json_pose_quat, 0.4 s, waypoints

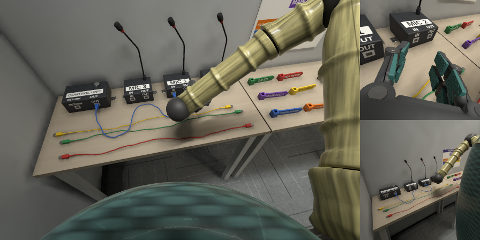R 680 -119 97, 75 -51 -43, -57 -82 0, 50. Base. Camera 125 -2 633, 61 -1 -79, -1 -100 0
{"arm": {"position": [0.680, -0.119, 0.097], "rotation": [0.156, 0.807, -0.252, 0.511], "gripper": 0.050}, "base": [0.000, 0.000, 0.000]}

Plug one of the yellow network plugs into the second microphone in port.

{"arm": {"position": [0.679, -0.191, 0.082], "rotation": [0.257, 0.741, -0.438, 0.439]}}
